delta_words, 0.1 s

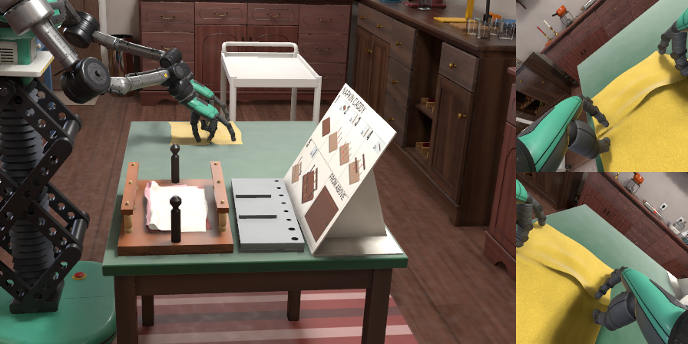R -140 630 2010, -2 100 4, 99 2 12, 54, tips 13 27 124, 21 59 126, 4 132 118, -10 38 59, -21 37 55. L -163 630 2204, -1 100 -5, -99 -2 -12, 52, tips 11 -27 124, 21 -59 126, 4 -131 118, -10 -38 58, -21 -37 55. Base. Camera 1406, 1 34 94, 100 -3 0

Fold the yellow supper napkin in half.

R left 6 down 3 near 2 tipaway 0 close 2t500500500i500496499m500500500r500500500l501500500 L left 6 down 3 tipleft 1 close 1t500500500i500502500m500500500r500500501l501500500 B500500500
